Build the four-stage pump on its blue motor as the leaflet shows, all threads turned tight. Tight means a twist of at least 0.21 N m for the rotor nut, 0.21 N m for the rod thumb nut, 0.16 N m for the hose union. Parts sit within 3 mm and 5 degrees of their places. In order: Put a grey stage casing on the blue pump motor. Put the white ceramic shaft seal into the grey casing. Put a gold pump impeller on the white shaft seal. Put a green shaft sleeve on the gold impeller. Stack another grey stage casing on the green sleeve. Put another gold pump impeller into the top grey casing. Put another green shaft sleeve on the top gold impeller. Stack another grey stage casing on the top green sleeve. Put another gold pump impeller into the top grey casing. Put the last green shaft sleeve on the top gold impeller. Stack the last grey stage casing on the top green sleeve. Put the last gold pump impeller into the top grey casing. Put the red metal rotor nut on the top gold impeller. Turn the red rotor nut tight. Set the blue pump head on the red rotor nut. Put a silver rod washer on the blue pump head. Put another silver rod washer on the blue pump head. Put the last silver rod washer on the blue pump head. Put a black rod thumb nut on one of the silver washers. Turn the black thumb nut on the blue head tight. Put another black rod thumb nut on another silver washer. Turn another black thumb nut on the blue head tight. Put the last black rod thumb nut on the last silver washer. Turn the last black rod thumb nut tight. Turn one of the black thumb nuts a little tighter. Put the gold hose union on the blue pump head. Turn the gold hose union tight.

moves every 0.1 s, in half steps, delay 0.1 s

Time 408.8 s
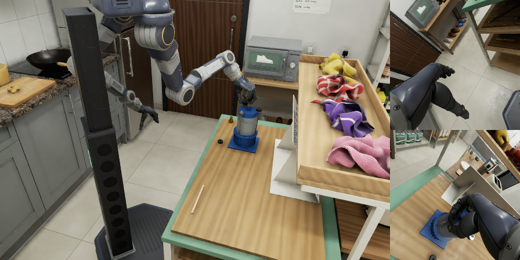C532 R564657568500600500599500488024t515527624i524565625m506566626r491541557l478541552e486622513 L437715607500600500428500431096t515512623i521394624m504394625r487393622l472396602e376610551

R500498497500394500500r500500501e509516451
R500498500501392498500r500499502l501500502e536506449
R498500499502394501500t500499500i500501500m500501500r499501504l501498503e555496454
R498502496500396503500r499500504
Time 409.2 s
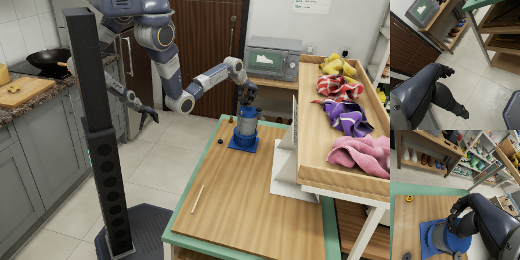C532 R564656568501600499571500571026t515526624i524567625m506567625r491540558l478541553e491625499 L437715607500600500428500431096t515512623i521394624m504394625r487393622l472396602e376610551

R500500497502394501500l500499502
R498498499502392501500r500500502l500500502
R498498499502392501500i499500500r500500502
R498498496500392503500m501499500r500500505l501500504
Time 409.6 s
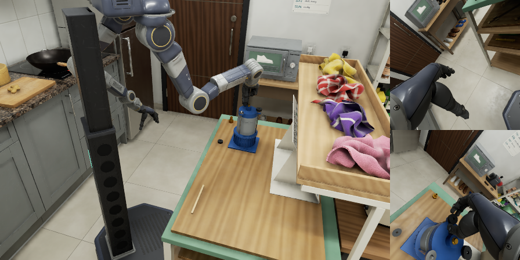C532 R564657568501600499499501600028t515525624i524568625m506568626r490541562l478539556e507617501 L437715606500600500428500431096t515512623i521394624m504394625r487393622l472396602e376610551

R498498496500404503500i500496500m501495500r500500504
R500496497502426501500i500496500
R497496497500470500500i500496500m500494500
R497498497500520500500m500499499
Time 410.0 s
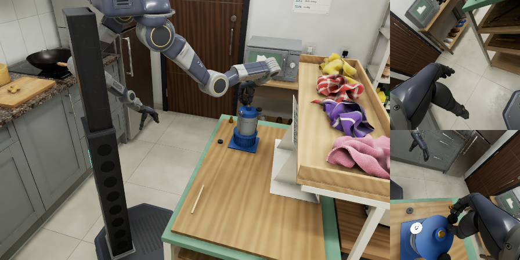C532 R564657568500600500440500580025t515525624i524565625m507564626r490541566l479539560e520605507 L437715607500600500428500431096t515512623i521394624m504394625r487393622l472396602e376610551

R497500497500562500500t500505499m500497498r500500499l500500499
R498498496500592500500t501512498i499496499m499495498r500500497l500500498
R498498496500606500500t502517496i499493498m499491497l500500497
R500500497500608500500r500500497l501500497
